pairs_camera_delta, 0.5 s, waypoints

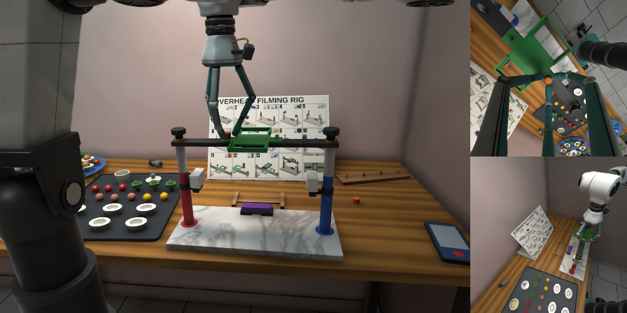R -19 -55 678, 5 94 35, -98 10 -15, 23, tips 0 -18 199, 15 9 199, -15 9 199. Base. Camera 1253, -5 -93 -35

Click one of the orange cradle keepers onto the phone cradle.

position x=+0 y=+0 z=+0 grip=-10 thumb thumb_x=+0 thumb_y=+5 thumb_z=-1 index index_x=-4 index_y=-2 index_z=-1 middle middle_x=+5 middle_y=-2 middle_z=-1 | base forward=+0 left=+0 turn_left=+0.0
